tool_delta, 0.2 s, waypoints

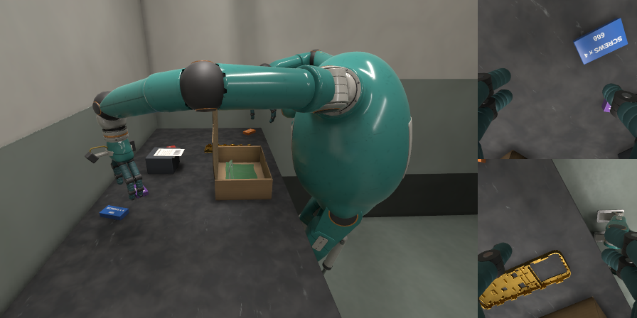R 125 351 1280, -1 100 1, 90 1 -43, 90, tips 0 -54 146, 12 53 146, -12 52 147. L -322 376 623, 1 100 0, -72 0 70, 90, tips 0 54 146, 12 -52 147, -12 -53 147. Base. Camera 495, 0 42 91, 100 -1 0

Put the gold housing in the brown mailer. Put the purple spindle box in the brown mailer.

R500500500500500500501t500500500i500500501m500500500 L500500500500500500501t500500500i500500500m500500500 B522478453
